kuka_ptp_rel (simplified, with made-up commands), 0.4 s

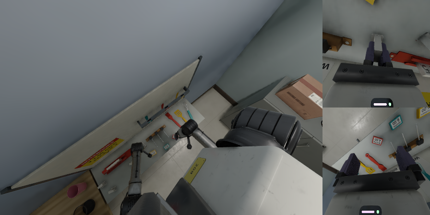R joints -38 -3 6 120 13 -87 26, 139 -217 209, -6 22 -97, 57 81 14, 94. L joints 9 4 -47 57 11 -61 39, 330 63 47, 0 0 -100, 3 100 0, 14. Torso joints 746. Base. Camera 197 -42 1036, 24 -27 -93, -75 -66 0

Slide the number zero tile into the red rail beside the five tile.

R: PTP_REL {A1 0.06, A2 0.03, A3 0.03, A4 -0.01, A5 0.02, A6 -0.03, A7 0.00}
L: PTP_REL {A1 2.00, A2 8.01, A3 -7.12, A4 15.50, A5 6.09, A6 -9.49, A7 -16.80}
L: GRIP(0.0)
